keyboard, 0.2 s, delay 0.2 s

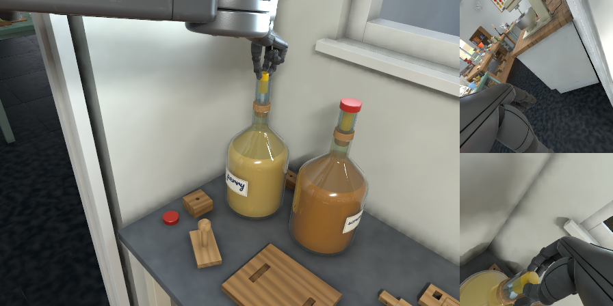R 85 321 792, 0 100 2, 65 -1 76, 16, tips 12 25 104, 20 52 106, 5 54 105, -9 36 47, -18 35 43. L -571 356 720, 0 100 0, -30 0 -95, 81, tips 13 10 103, 18 -89 104, 3 -90 105, -11 -90 102, -24 -88 86. Base. Camera 714, 2 57 82, 100 -3 0

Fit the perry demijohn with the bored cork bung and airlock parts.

R> z3 thumb 0 -2 1 index 0 2 0 middle 0 2 1
